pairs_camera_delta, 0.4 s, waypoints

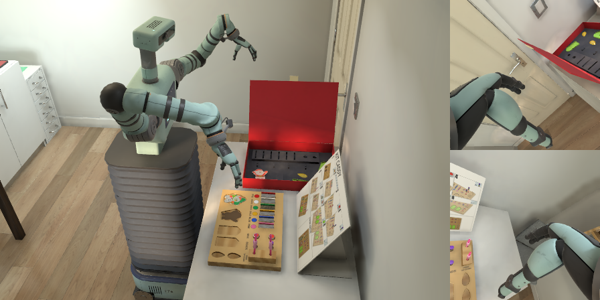R 18 82 1336, 4 80 59, 53 49 -70, 81, tips 13 -10 103, 18 89 104, 3 90 105. L 96 -451 2062, 4 81 59, -99 -5 13, 81, tips 13 11 103, 18 -89 104, 4 -89 105. Base. Camera 1266, -4 -81 -59

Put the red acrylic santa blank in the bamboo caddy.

R: position x=+28 y=-5 z=+57 rotation rx=+24.1 ry=+10.9 rz=-5.9 | L: thumb thumb_x=+0 thumb_y=+0 thumb_z=+0 index index_x=-1 index_y=-1 index_z=+0 middle middle_x=+0 middle_y=+0 middle_z=+0 | base forward=+0 left=+0 turn_left=+0.0
